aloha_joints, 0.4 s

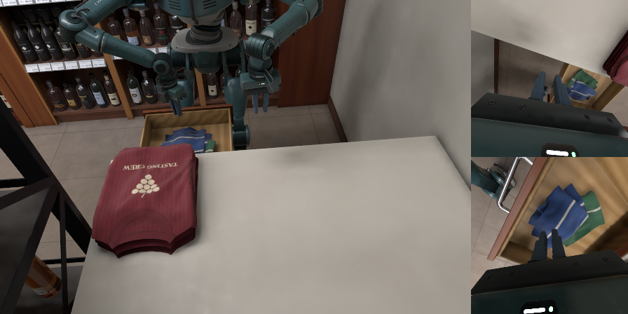R joints 88 29 -119 115 -111 59 -50, 365 -82 813, 8 9 -99, 61 78 12, 10. L joints 94 36 -94 72 -87 89 46, 568 233 984, 1 0 -100, 16 -99 0, 18. Torso joints 401. Base. Camera 1409 209 1678, -68 -5 -73, -1 100 -6
[1.642, 0.625, -1.638, 1.259, -1.512, 1.558, 0.795, 0.16, 1.542, 0.515, -2.083, 2.010, -1.930, 1.023, -0.871, 0.10, 0.401, 0.000, 0.000, 0.000]

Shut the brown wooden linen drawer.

[1.642, 0.625, -1.638, 1.260, -1.512, 1.558, 0.796, 0.16, 1.505, 0.497, -2.068, 2.245, -2.136, 1.155, -0.362, 0.10, 0.401, 0.000, 0.000, 0.000]
